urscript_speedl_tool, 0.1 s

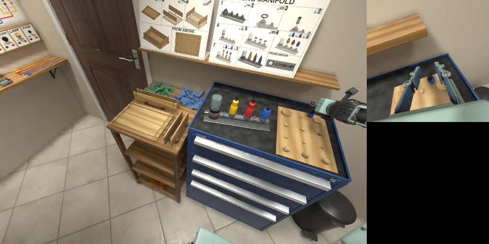R 678 517 610, 41 52 75, 88 0 -48, 44. Base. Camera 608, 0 72 69, 100 0 0

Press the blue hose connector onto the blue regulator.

speedl(in_tool([0.000, 0.000, 0.000, 0.00, 0.00, 0.00]), a=5)
rq_move(175)
set_base([0.000, 0.000, 0.00])
